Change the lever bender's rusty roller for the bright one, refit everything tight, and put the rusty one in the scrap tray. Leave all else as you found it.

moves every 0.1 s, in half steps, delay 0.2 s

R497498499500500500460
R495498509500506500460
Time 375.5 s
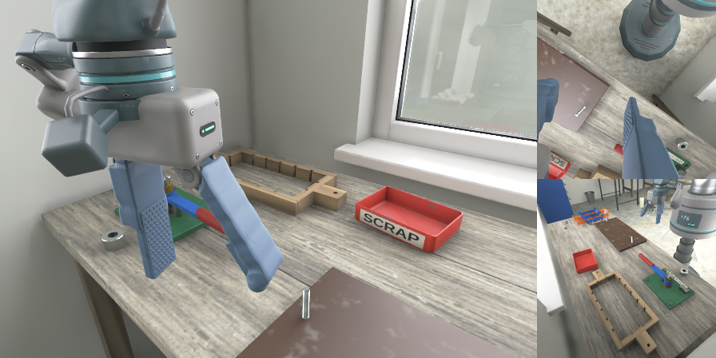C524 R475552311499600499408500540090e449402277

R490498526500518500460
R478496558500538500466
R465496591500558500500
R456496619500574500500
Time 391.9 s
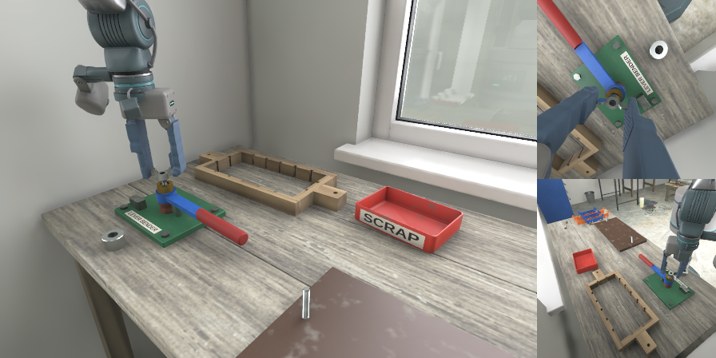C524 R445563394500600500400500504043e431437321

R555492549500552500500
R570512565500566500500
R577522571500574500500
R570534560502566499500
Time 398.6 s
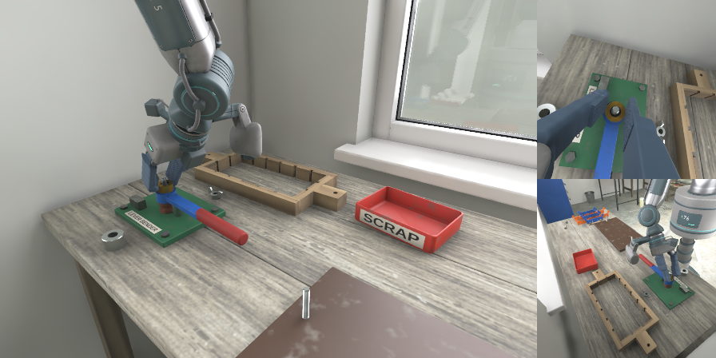C524 R451569398457577547574501567028e454443317

R500454497
R501450490
R505454480500502500500
R514468458500506500500
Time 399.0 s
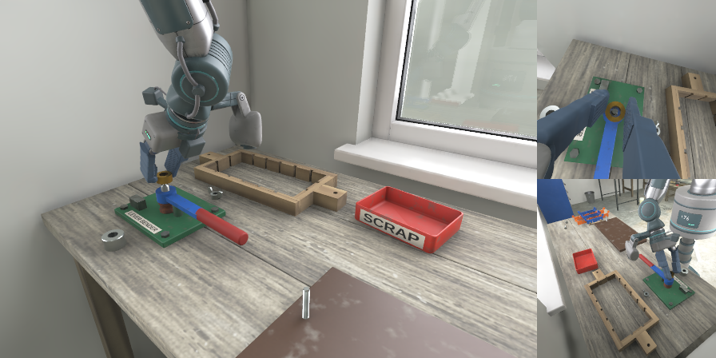C524 R451562398457577547574500567028e453437314

R521484435500510500500
R529500413500512500500
R534512401499514502500
R536520398499514502500
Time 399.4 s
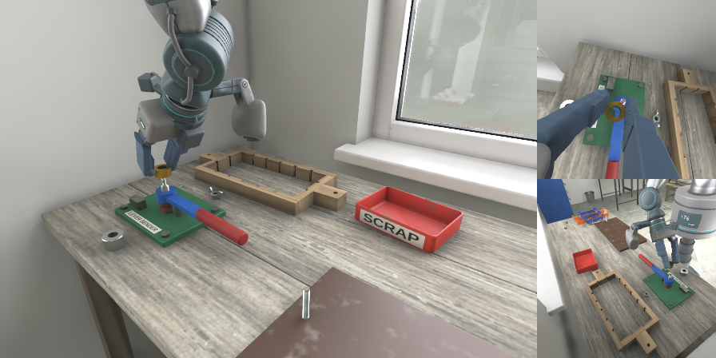C524 R455558387460577550578500563028e454429307

R533524404500514500500
R526534420498512499500
R518546442498508499500
R510560463497504501500
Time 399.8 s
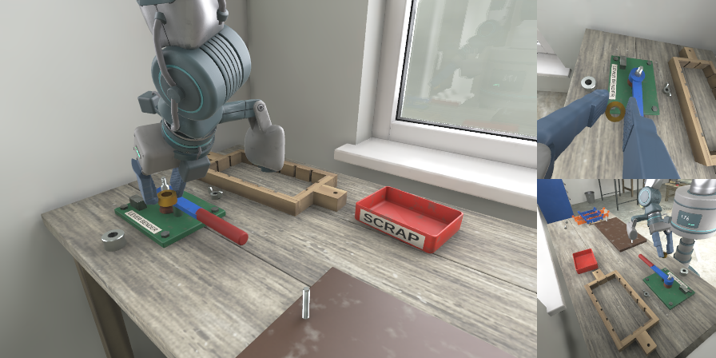C524 R462563368465577554584500554028e461427301

R504568483
R500566493500502500500
R498556499
R498540499
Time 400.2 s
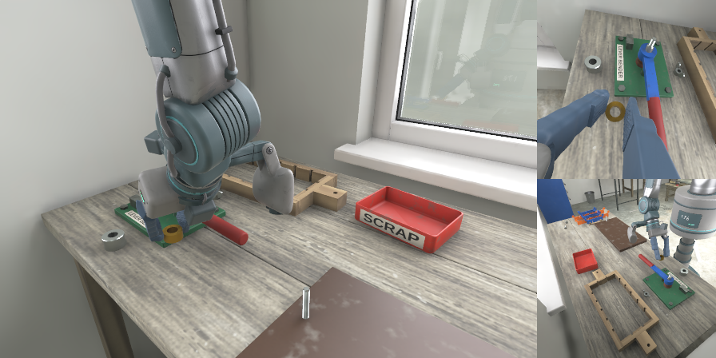C524 R463577363466577554585501553028e467436305

R497524498
R498510499
hold
hold
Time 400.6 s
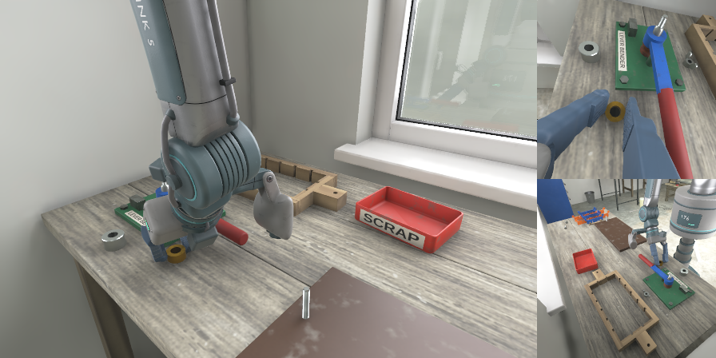C524 R463583363466577554585501552028e469442307

hold
R498498499500500500514
hold
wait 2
R500494500
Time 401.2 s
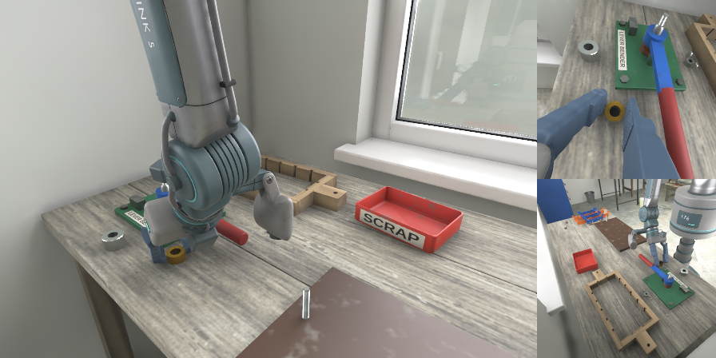C524 R463583363466577554585501552042e469442307

R502490501
R503470502
R502440501
R502418508500496500500
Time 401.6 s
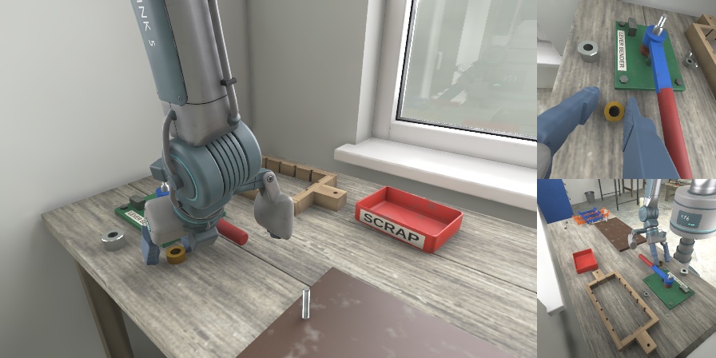C524 R463582364466577554585501552042e468440307

R502416520500490500500
R504434543502482501500
R506456567502474501500
R509482577503470502500
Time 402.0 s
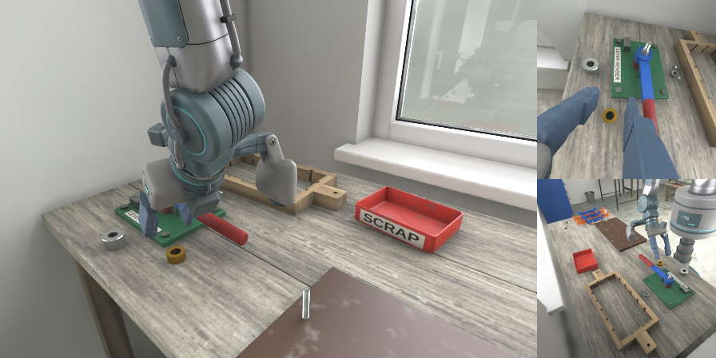C524 R464567367464577553583501556042e464430302

R507504572503472502500
R504526549503480503500
R500544528504488501500
R497552508
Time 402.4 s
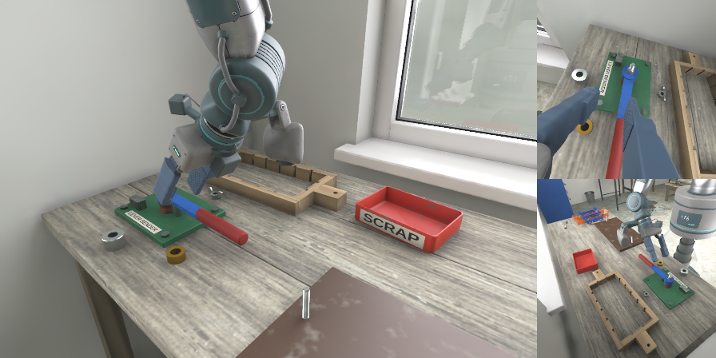C524 R466565381453576546571501571042e465439308

R496548498
R496534496
R496520496
R496510496500500500500
